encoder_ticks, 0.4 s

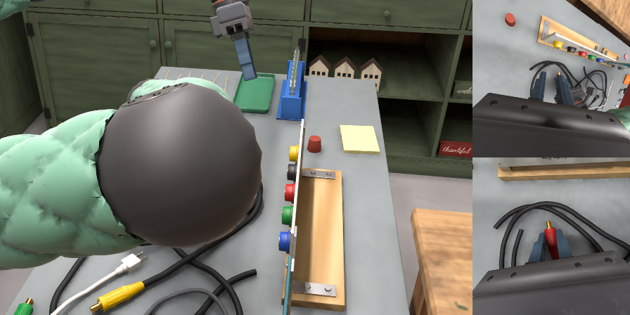R joints -49 130 46 132 72 -75 -70, 664 -280 30, 43 -26 -86, -51 -86 1, 21. L joints 101 15 -83 85 -69 74 30, 783 -205 203, -4 -47 -88, -65 -65 38, 21. Torso joints 474. Camera 211 -930 625, 50 67 -55, 80 -60 0
1494,3528,2572,3546,2864,1197,1255,21,3200,2222,1107,3018,1259,2894,2386,21,474

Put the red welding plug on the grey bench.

1483,3532,2564,3548,2849,1205,1268,0,3200,2222,1107,3019,1259,2894,2386,21,475
